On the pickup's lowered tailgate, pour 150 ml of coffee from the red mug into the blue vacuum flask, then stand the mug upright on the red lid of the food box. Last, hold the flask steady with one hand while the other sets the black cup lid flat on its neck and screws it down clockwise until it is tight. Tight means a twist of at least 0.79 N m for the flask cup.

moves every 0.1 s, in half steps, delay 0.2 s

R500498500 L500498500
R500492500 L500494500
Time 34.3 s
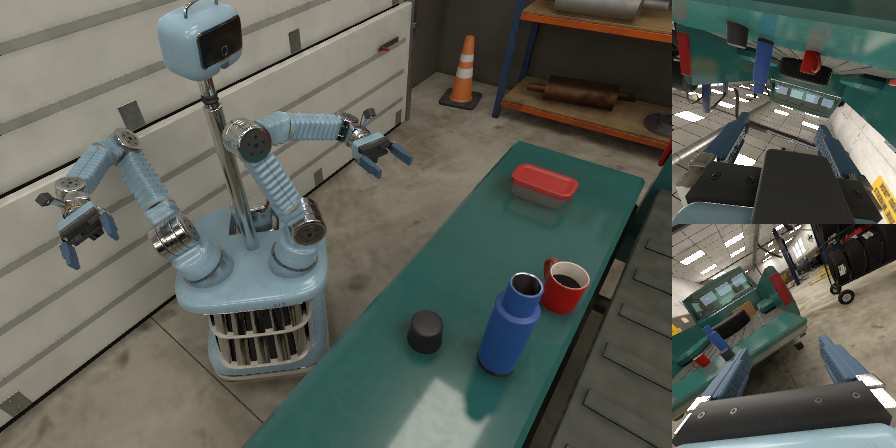C543 R353658403557507418421532447094e315668530 L528658469556507418582504557094e434632471

R502478499e500482500 L500480500e500482500
R502462499e500464500 L502462499e500464500
R502448499e502452499 L503448501e500452500
R501444502e504450500 L503444501e497456499
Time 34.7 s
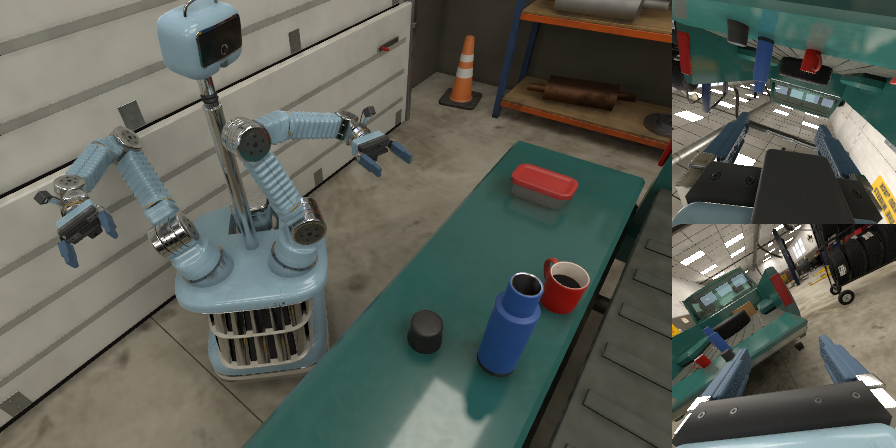C543 R353654403557507418421532447094e315665529 L528654469556507418582504557094e434629471

R501448502e503454501 L500448500e497456499
R500454500e498456501 L500456500e500454500
R502468499e494464501 L500470500e505456502
hold
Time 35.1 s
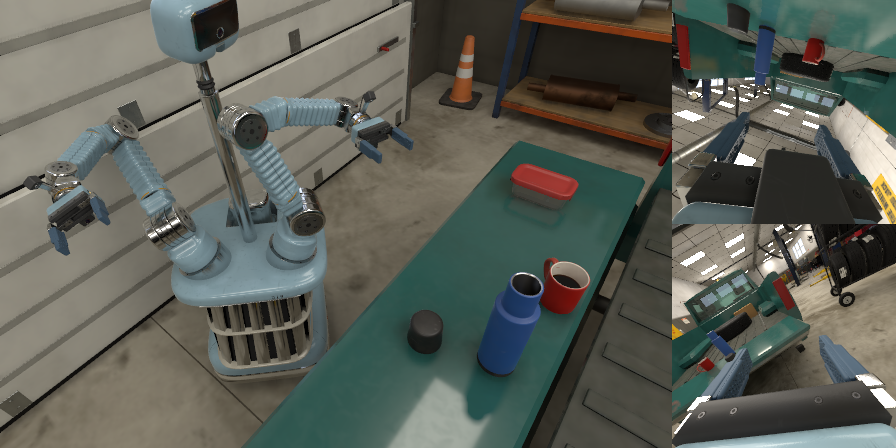C543 R353644403557507418421532448094e316655530 L528644469556507418582504557094e433620471

hold
hold
hold
hold
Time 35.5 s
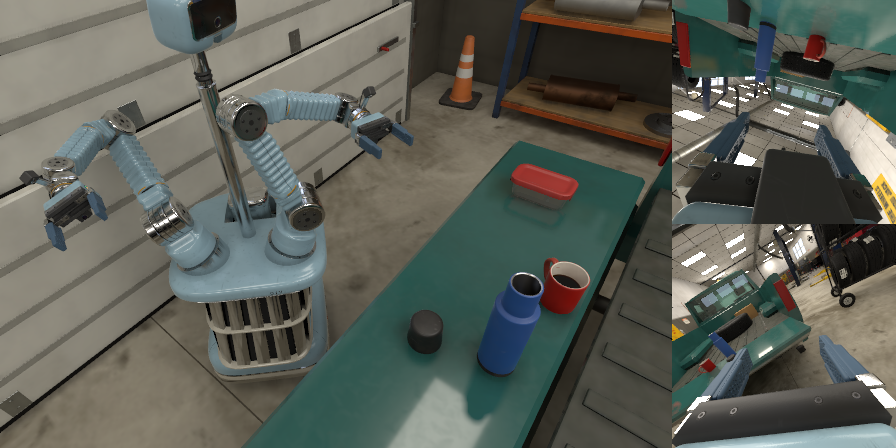C543 R353642403557507418421532447094e315653530 L528643469556507418582504557094e434617471

L507498496503500496460
R500498500 L511498492508502494460
L522500482513506486460
L529500473521508480470
L542502464528510472500
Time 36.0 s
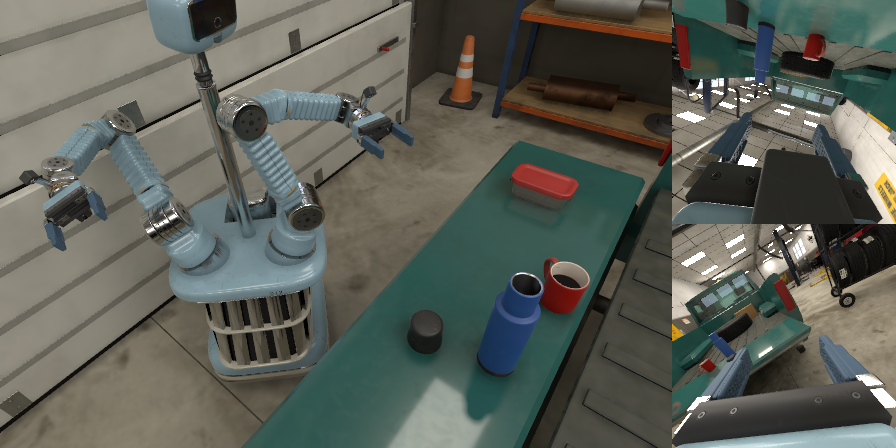C543 R353642403557507418421532447094e315653530 L529643469556507418583501556080e434617471

L552500457536512465500
L563502448543516457500
L569502443547518452500e547488507
L571504442548518450500e551488502
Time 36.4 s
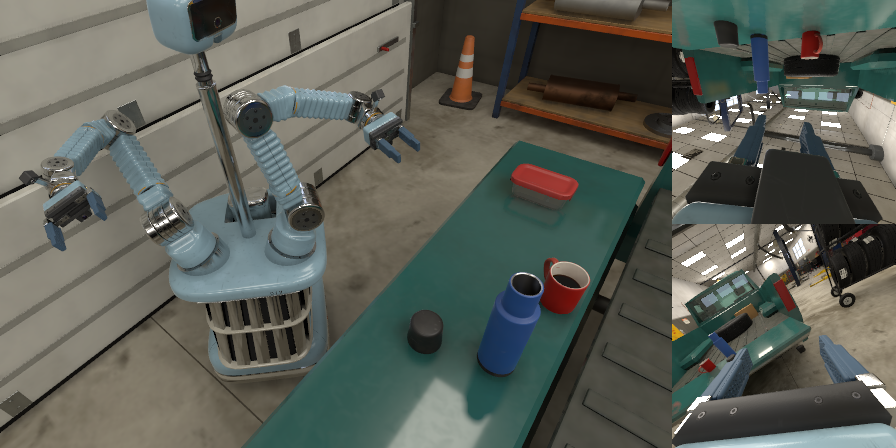C543 R353642403557507418421532447094e315653530 L538643461551514415584471546050e441615474

L573502441548520450500e554490503
L573502441548522450500e558492508
L575502440547526448500e565494511
L573502441545530449500e569496511
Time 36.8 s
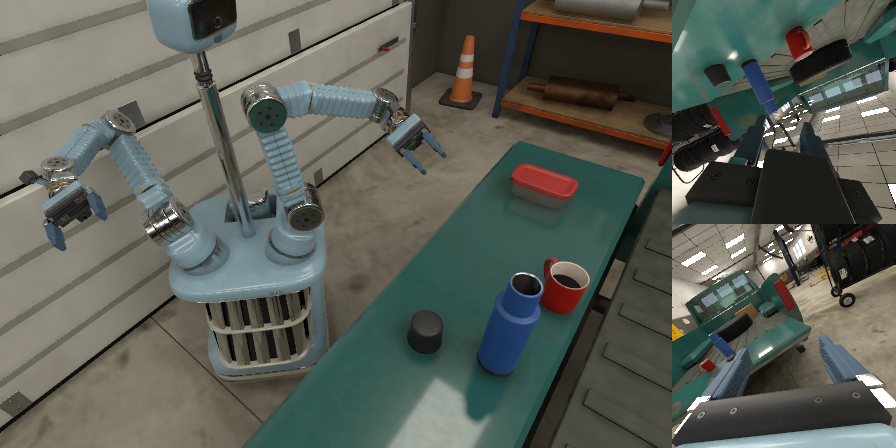C543 R353642403557507418421532447094e315653530 L550644450547525415574437523050e449613475

L570502440542530451500e572498512
L571502442542532451500e574502511
L571502442541532449500e577504509
L572502444539534450500
